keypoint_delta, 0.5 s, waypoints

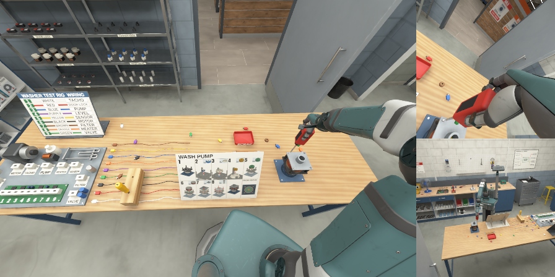R 451 578 425, 12 99 -3, 30 -1 95, 36, tips 24 14 127, 25 65 123, 6 66 121. Base. Head 35 56. Camera 915, 0 83 56, 100 0 0

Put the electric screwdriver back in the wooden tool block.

R496489501508499513498500485t500539491i497482493m500485493 B500500500 E500500
